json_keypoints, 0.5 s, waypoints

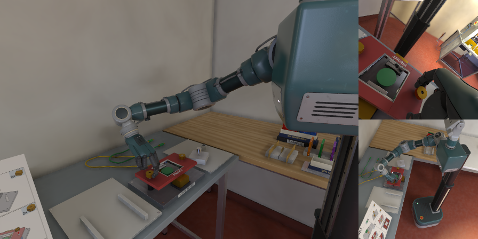R 496 -79 78, 0 0 -100, -93 38 0, 57, tips 15 13 124, 24 81 125, 8 88 126, -10 41 64, -22 40 57. Base. Camera 184 488 477, 29 -91 -31, -95 -31 -1
{"arm": {"points": [496.1, -78.8, 197.9, 531.4, -93.6, 77.9, 460.4, -64.8, 77.9], "thumb": [15.1, 12.9, 124.4], "index": [24.0, 80.9, 125.3], "middle": [8.1, 88.1, 125.8], "ring": [-10.2, 40.7, 63.6], "little": [-21.9, 40.1, 56.5]}, "base": [0.0, 0.0, 0.000]}

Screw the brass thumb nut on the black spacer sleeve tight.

{"arm": {"points": [475.3, -89.9, 198.1, 509.6, -104.3, 78.4, 442.7, -76.9, 77.8], "thumb": [15.1, 12.6, 124.2], "index": [23.7, 80.6, 125.2], "middle": [6.1, 80.5, 125.3], "ring": [-10.2, 40.5, 66.2], "little": [-21.7, 39.9, 58.0]}, "base": [0.3, 0.3, 0.001]}
